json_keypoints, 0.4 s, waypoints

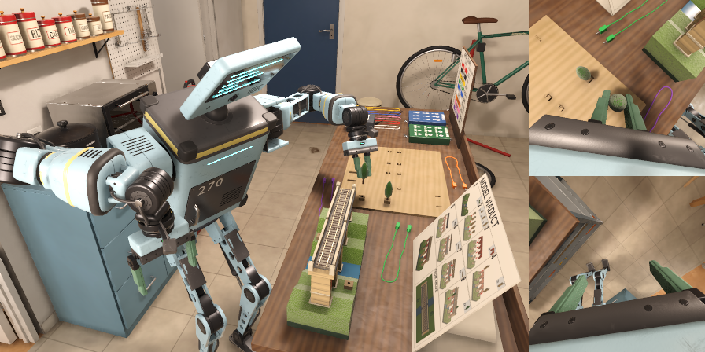R 411 -369 216, 0 0 -100, 0 -100 0, 110. L 354 435 118, 43 -24 -87, -49 -87 -1, 25. Base. Camera 1030 -618 788, -66 57 -48, 67 74 -5
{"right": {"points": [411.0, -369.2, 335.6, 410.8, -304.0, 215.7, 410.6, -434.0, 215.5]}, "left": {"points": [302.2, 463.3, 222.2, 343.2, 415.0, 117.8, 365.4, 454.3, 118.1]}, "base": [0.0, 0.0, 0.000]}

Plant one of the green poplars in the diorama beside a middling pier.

{"right": {"points": [410.8, -369.3, 335.5, 410.6, -304.1, 215.6, 410.4, -434.1, 215.4]}, "left": {"points": [302.2, 463.5, 228.2, 349.4, 426.0, 123.9, 359.2, 443.4, 124.0]}, "base": [-0.1, 0.1, 0.000]}
